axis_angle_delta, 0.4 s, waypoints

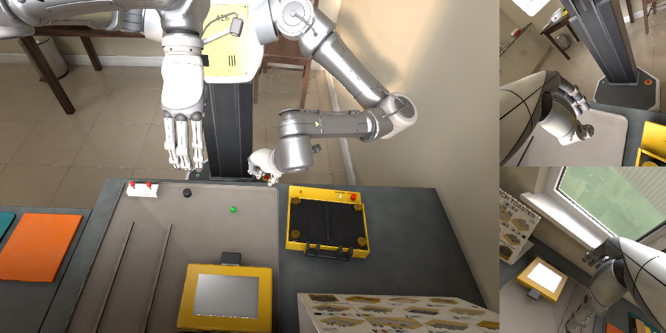R 562 38 443, 0 0 -100, 100 0 0, 104, tips 9 -10 133, 25 112 135, 7 113 135, -11 113 131. L 402 172 123, 0 1 -100, 73 69 0, 26, tips 15 -30 134, 26 -71 136, 7 -72 135, -11 -44 71. Base. Camera 949 150 836, -64 -3 -77, -4 100 0

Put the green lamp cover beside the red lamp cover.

right position: 0.0 0.0 0.0
left position: 4.3 -8.2 -3.1; rotation: -0.80 -0.57 0.17 0.5; gripper: 2.6; thumb: 0.0 -0.1 0.0; index: 0.1 0.0 0.0; middle: 0.0 0.0 0.0; ring: 0.0 0.1 0.0
base: 0.0 0.0 0.0
